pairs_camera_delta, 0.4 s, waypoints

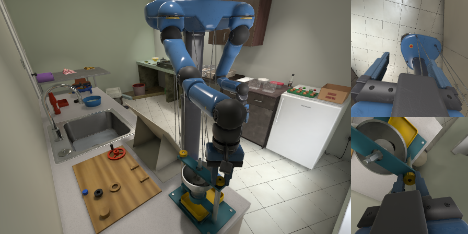R 136 191 509, 2 89 46, 100 1 -6, 28. L 430 32 1128, 4 93 37, -96 15 -25, 94. Base. Camera 634, -2 -89 -46

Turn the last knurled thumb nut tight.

R: position x=+0 y=+0 z=+0 rotation rx=+0.8 ry=+43.3 rz=+22.6 grip=-5 | L: position x=+0 y=+0 z=+0 | base forward=+0 left=+0 turn_left=+0.0
